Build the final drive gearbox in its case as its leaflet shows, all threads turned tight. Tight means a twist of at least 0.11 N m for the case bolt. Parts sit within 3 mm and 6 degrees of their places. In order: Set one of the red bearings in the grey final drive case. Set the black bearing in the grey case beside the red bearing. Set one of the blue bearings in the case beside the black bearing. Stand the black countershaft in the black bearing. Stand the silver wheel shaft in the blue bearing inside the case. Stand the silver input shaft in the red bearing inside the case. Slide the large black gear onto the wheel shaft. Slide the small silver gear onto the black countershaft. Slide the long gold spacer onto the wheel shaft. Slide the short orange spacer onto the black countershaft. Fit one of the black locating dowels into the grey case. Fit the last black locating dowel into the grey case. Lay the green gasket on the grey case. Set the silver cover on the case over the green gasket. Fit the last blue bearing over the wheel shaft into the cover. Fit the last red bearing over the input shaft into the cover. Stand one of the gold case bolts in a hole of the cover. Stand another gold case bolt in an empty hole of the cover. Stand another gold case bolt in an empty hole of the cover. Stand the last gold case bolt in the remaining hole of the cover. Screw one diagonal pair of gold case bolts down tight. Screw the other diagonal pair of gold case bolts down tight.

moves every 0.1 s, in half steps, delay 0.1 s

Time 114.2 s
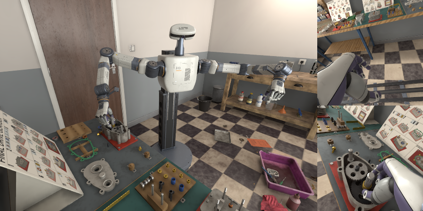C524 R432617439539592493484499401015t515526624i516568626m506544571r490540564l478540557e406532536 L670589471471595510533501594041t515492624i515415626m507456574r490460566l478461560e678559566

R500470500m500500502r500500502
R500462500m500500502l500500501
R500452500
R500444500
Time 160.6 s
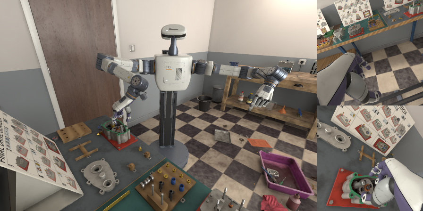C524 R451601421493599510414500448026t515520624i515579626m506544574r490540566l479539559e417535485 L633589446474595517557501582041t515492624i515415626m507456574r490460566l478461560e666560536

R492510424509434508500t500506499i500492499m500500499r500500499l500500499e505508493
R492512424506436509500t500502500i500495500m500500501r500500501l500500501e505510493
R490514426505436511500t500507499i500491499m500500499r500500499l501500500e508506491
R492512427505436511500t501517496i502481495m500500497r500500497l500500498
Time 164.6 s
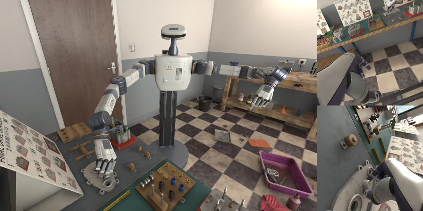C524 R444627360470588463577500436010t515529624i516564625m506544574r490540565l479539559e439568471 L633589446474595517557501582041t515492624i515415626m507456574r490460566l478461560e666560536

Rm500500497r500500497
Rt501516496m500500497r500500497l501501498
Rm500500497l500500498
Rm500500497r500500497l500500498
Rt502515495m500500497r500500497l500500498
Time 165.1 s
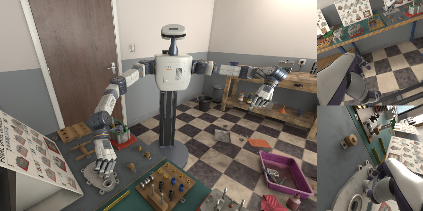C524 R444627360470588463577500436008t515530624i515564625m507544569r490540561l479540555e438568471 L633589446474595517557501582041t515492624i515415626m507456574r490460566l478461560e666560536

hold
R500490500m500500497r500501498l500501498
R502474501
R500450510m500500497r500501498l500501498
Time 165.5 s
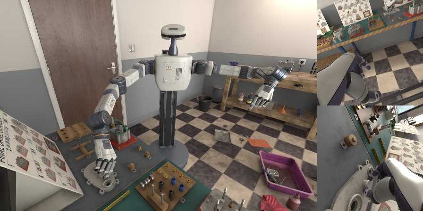C524 R443625360470588464577500436009t516530624i515563625m507544565r490541558l479540552e437566471 L633590446474595517557501582041t515492624i515415626m507456574r490460566l478461560e666560536

R502430526502500501500e444444522
R500418549e422428539 Le500502500
R501420576503500502500t498515495m500501499r499502499l500501499
R500434595
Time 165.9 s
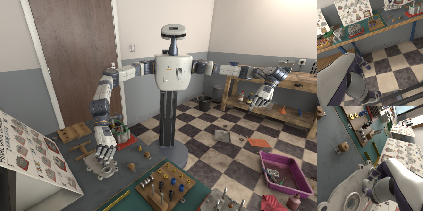C524 R444612367469588464577501436009t518530624i515563625m507544563r490541556l478541551e427557475 L633589446474595517557501582041t515492624i515415626m507456574r490460566l478461560e666560536

R501446605503500502500
R501456608e426462580
R502458610503500502500e433468583
R502460613
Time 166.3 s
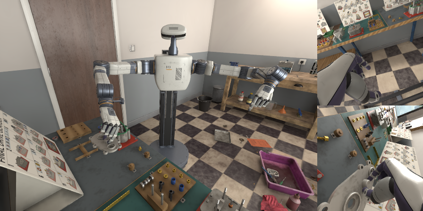C524 R443602389468588465577503436009t517530624i515563625m507545563r490543556l478542551e409547491 L633590446474595517557501582041t515492624i515415626m507456574r490460566l478461560e666560536

R502460613503500502500
R502464610
R501468608503500502500t497515496i503484495
R500478602505500503500
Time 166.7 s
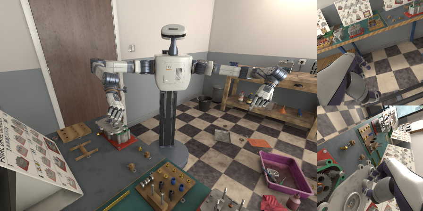C524 R443595412467588466576504436009t517530624i515563625m507545563r490543556l478542551e397545509 L633589446474595517557501582041t515492624i515415626m507456574r490460566l478461560e666560536

R501488590
R501504566
R500520539
R499524519
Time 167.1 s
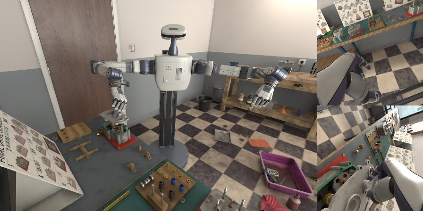C524 R443594429466588467576506436010t516529624i516563625m507545563r490543556l478542551e391549522 L633589447474595517557501582041t515492624i515415626m507456574r490460566l478461560e666560536

hold
R502502501t499517494i502486495
R502498501502500501500
hold
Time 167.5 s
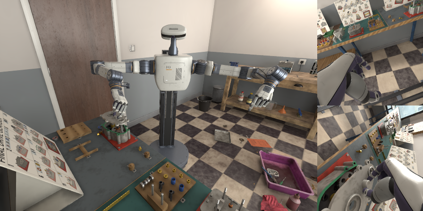C524 R443597430466588468576506436009t515530624i516563625m507545563r490543556l478542551e390550524 L633589446474595517557501582041t515492624i515415626m507456574r490460566l478461560e666560536

R500498500
hold
R499500497503498499500
R499502497
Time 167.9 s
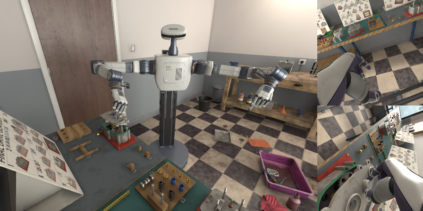C524 R443597430465588468576507436009t516530624i516563625m507545563r490543556l478542551e390550524 L633589446474595517557501582041t515492624i515415626m507456574r490460566l478461560e666560536

R498506499
R500514500502500501500
R499522502
R500526500
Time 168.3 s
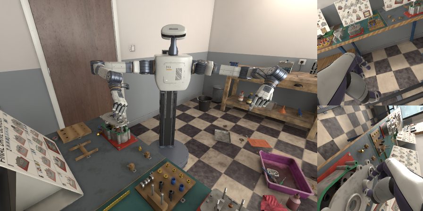C524 R443600430466589469577508437009t516530624i516563625m507545563r490543556l478542551e390550523 L633589446474595517557501582041t515492624i515415626m507456574r490460566l478461560e666560536

R502532501
R502532501
R502530501
R500522500
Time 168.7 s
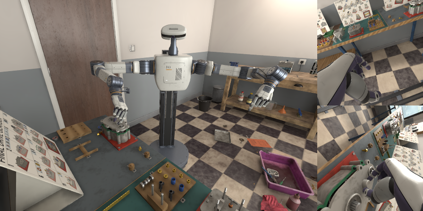C524 R443607430466589470577508437009t516530624i516563625m507545563r490543556l478542551e390551523 L633589446474595517557501582041t515492624i515415626m507456574r490460566l478461560e666560536

R502516501
R502510501
hold
hold
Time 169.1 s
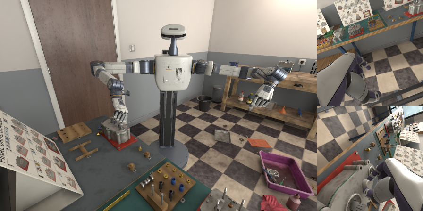C524 R443610430466589469577508437009t516530624i516563625m507545563r490543556l478542551e390552522 L633589446474595517557501582041t515492624i515415626m507456574r490460566l478461560e666560536

hold
hold
hold
R502496501
hold
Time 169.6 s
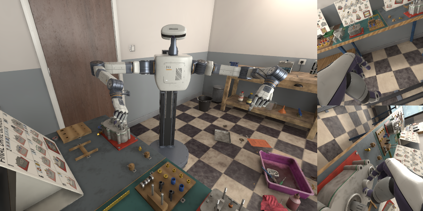C524 R443610430466589469577508437009t516530624i516563625m507545563r490543556l478542551e390552522 L633589446474595517557501582041t515492624i515415626m507456574r490460566l478461560e666560536

hold
hold
Rt500508498i501492498
Rt501500500i500499500
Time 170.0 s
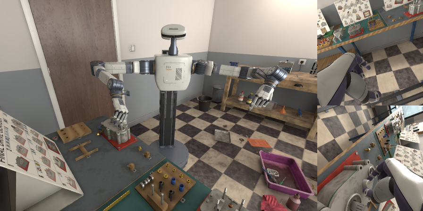C524 R443610430466589469577508437009t516530624i516563625m507545563r490543556l478542551e390551522 L633589446474595517557501582041t515492624i515415626m507456574r490460566l478461560e666560536

Rt500498500i500502500
Rt500498500i500502500
R499500502500500500500
hold
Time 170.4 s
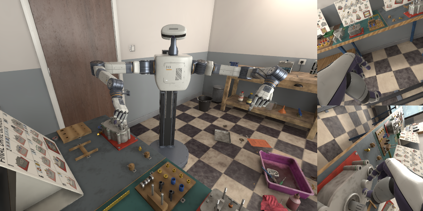C524 R443609430466589469577508437012t516528624i516565625m507545563r490543556l478542550e390551522 L633589446474595517557501582041t515492624i515415626m507456574r490460566l479461560e666560536

Rt500499500i500501500m500499504r500499502l500500502
hold
R500494500l500499501e503492499
R500484500m500500504r500500503l500499501
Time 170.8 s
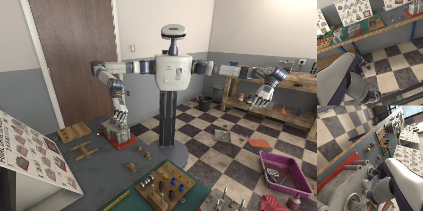C524 R443610430466589469577508437013t516527624i516567625m507544566r490542558l478542552e390551523 L633589446474595517557501582041t515492624i515415626m507456574r490460566l479461560e666560536

R501470498t499499500m500500504r500500504l501498503
R500460500i499501500m500500505
R500462500m500499503r500500503l501498503
Rm499500502l501498503
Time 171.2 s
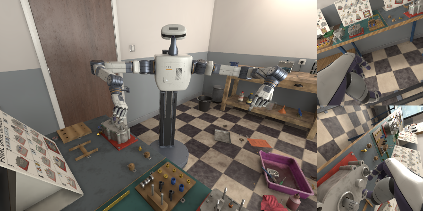C524 R443603430466589469577508437014t515526624i515567625m507544571r490542561l479540555e390550523 L633589446474595517557501582041t515492624i515415626m507456574r490460566l479461560e666560536

R500496500m499500502r500500502
R500500500r500500502l500500502
Rm500500502
R499488502501502498500t500488500i500511500
R497466501502506497500r500499501l500501501
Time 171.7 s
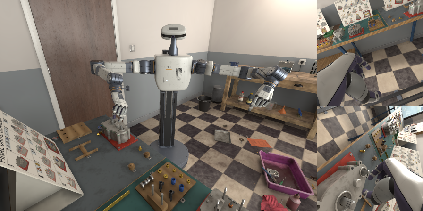C524 R443602430466589469577508437015t515526624i515568625m506543573r490542564l479538558e390550523 L633589446474595517557501582041t515492624i515415626m507456574r490460566l479461560e666560536

R484458509507516490500i500509500
R463468523513528485500r500499501
R438492537517538478500r500499501
R422512546519546472500
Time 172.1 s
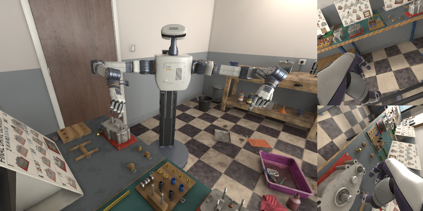C524 R439595432469592478570507429031t515515624i515579625m506543574r490541565l478539559e389550526 L633590446474595517557501582041t515492624i515415626m507456574r490460566l479461560e666560536

R413528552518550466500
R415536553515552464500
R418546553512552462500e498534581
R422556551509552462500e501538583
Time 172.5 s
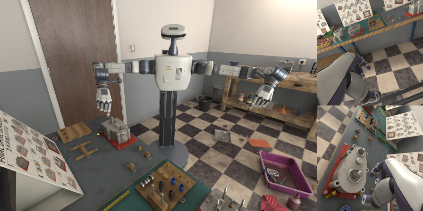C524 R423600443487599498543504410032t515514624i515579625m506543574r490540566l478539559e387555541 L633589446474595517557501582041t515492624i515415626m507456574r490460566l479461560e666560536

R435564542505550465500e505532571
R451570532501546467500e506522558
R469568520499536473500e506514538
R483556510498526482500
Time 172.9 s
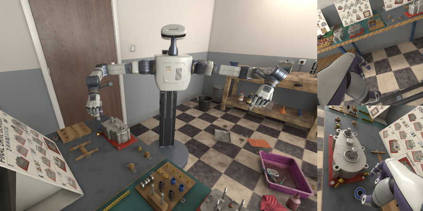C524 R410613452514599503508501400032t515514624i515579625m506543574r490540566l478539559e387561556 L633589447474595517557501582041t515492624i515415626m507456574r490460566l479461560e666560536

R492540504498516489500
hold
hold
hold
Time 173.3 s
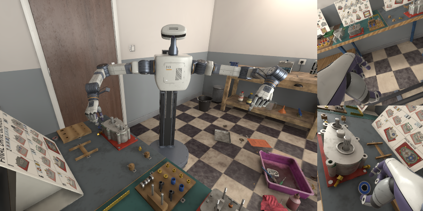C524 R408621453524597499495500400032t515514624i515579625m506543574r490540566l478539559e388562559 L633589446474595517557501582041t515492624i515415626m507456574r490460566l479461560e666560536

hold
R501514498
R501528498
R500534500
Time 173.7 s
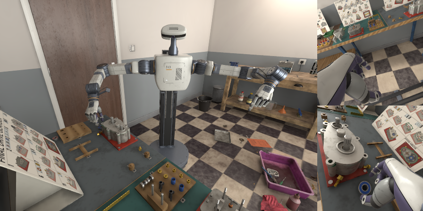C524 R408623453524597499496500400032t515514624i515579625m506543574r490540566l478539559e388562559 L633589446474595517557501582041t515492624i515415626m507456574r490460566l479461560e666560536

R498530499
R498526499
R500516500
R500508500
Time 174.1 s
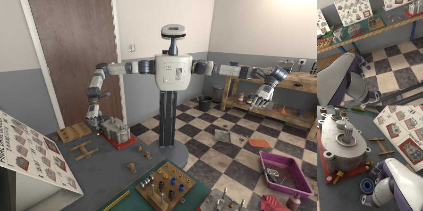C524 R408629453524597499496500400032t515514624i515579625m506543574r490540566l478539559e387561556 L633589446474595517557501582041t515492624i515415626m507456574r490460566l479461560e666560536

R500502500
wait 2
R500502500t500505500i500495500
hold
Rt500505500i500495500
Rt500505500i500495500
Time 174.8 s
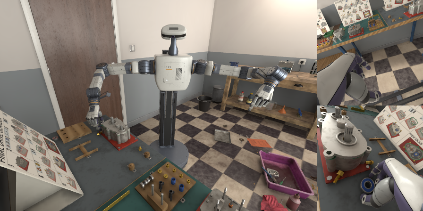C524 R408629453523597499496500400029t515516624i515576625m506543574r490540566l478539559e387561556 L633589446474595517557501582041t515492624i515415626m507456574r490460566l479461560e666560536

Ri500495500
Rt500504500i500495500
Rt500504500i500494500
Rt500501500i500498500
Rt500505499i501494499m500500499r500500499
Rt500509499i501491498m500500497r500500497l501500497
R500492500
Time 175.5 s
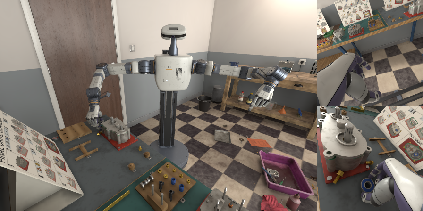C524 R408629453523597499496500400022t515520624i515571626m506543574r490540566l478539559e387561556 L633589446474595517557501582041t515492624i515415626m507456574r490460566l479461560e666560536

R500474500501496498500t500510499i500490498m500500497r500500497
R506448495500490500500m500500497r500500497l501501498e501506506
R516424491500484500500t501507499i501493499m500500497l500500498e501508496
R530412482500478500500i501493499m500500497r500500497l500500498e497498479
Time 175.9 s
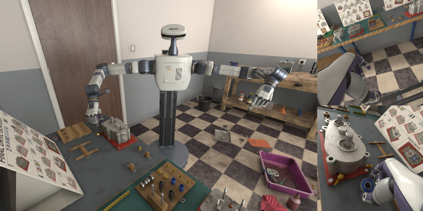C524 R410620452524597501502500400022t515520625i515570625m506543569r490540561l479540555e387562557 L633589446474595517557501582041t515492624i515415626m507456574r490460566l479461560e666560536

R546410471500472500500t500509498i501492498m500500497r500500497l500500498e495488458
R560414461500470500500t500510498i501490498m500500497l500501498
R568422457500472500500m500500497r500501498l500501498
R570438458501474498500
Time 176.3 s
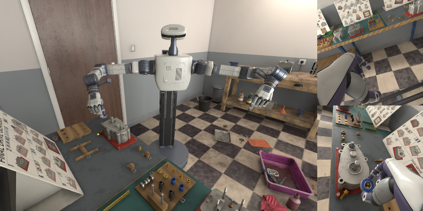C524 R421602445523597505522500402021t515520625i515570625m506543565r490540558l478540553e387558546 L633589446474595517557501582041t515492624i515415626m507456574r490460566l479461560e666560536

R567456459501476498500m500501498r500501498l500501499
R551482467498482499500
R532512481498488499500
R515524493500494500500m500501499r500502499l500501499
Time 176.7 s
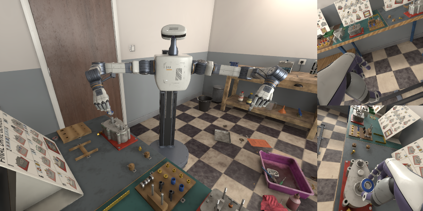C524 R432597439522597508535500406022t515520625i515570625m506544563r490541557l478541552e387554536 L633590446474595517557501582041t515492624i515415626m507456574r490460566l479461560e666560536

hold
hold
R498500499t500507499i501493499m500500501l501500500
Rt500505499i501495499m500499502r500500502l501499502
R500502500m500499503r500499503
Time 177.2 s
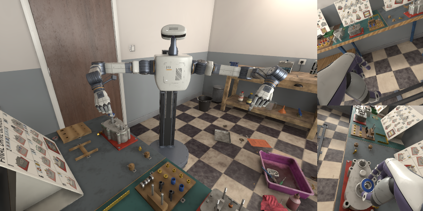C524 R433599439522597509536500407022t515520625i515571626m506545563r490543556l478542551e388553535 L633589446474595517557501582041t515492624i515415626m507456574r490460566l479461560e666560536

R500502500501498503500m500499503l500499503
R500504500m500500503r500499502l500499502
R501508498
R500514500
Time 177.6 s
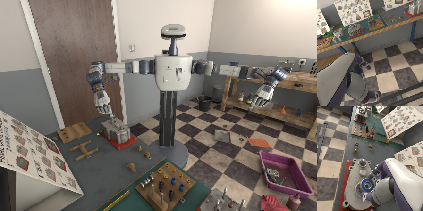C524 R433600439521597509537501407022t515520624i515571625m506544567r490542559l478541554e388553534 L633589446474595517557501582041t515492624i515415626m507456574r490460566l479461560e666560536

R500518500
R500522500
R500528500
R500530500
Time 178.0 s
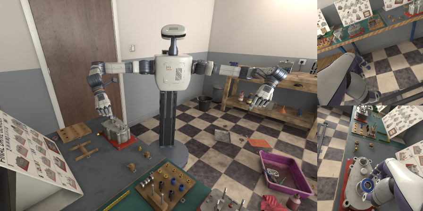C524 R433604439521597509537501407023t515520624i515571625m506544567r490541560l478540554e388553534 L633589446474595517557501582041t515492624i515415626m507456574r490460566l479461560e666560536

R500526500
R500520500
R500514500
R500510500
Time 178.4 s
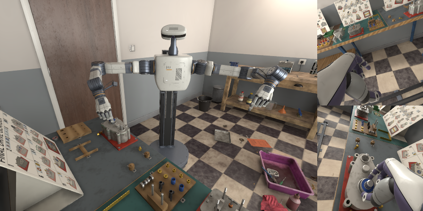C524 R433609439521597509537501407023t515520624i515571625m506544567r490541560l478540554e388554534 L633589446474595517557501582041t515492624i515415626m507456574r490460566l479461560e666560536

hold
hold
hold
hold
hold
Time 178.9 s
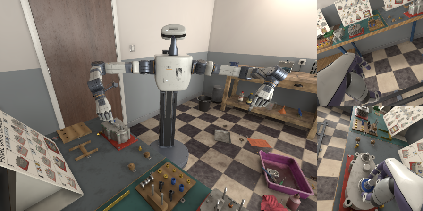C524 R433610439521597509537501407023t515520624i515570625m506544567r490541560l478540554e388554534 L633589446474595517557501582041t515492624i515415626m507456574r490460566l479461560e666560536

R498502499
hold
hold
hold
hold
